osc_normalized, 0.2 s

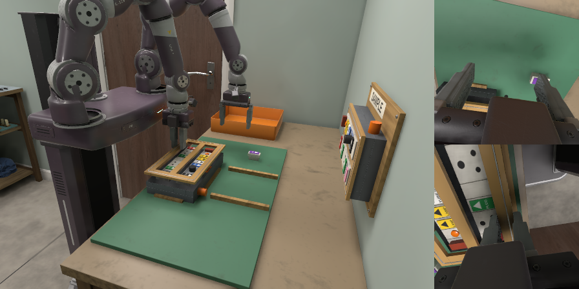R 228 56 91, 0 -1 -100, -100 0 0, 22. L 377 246 128, 0 0 -100, 100 0 0, 94. Base. Camera 630 -747 481, -28 87 -40, 95 32 3

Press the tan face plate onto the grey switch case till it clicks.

[-0.006, 0.000, -0.016, 0.000, 0.000, 0.000, 1.00, 0.000, 0.000, 0.000, 0.000, 0.000, 0.000, -1.00, 0.000, 0.000, 0.000]
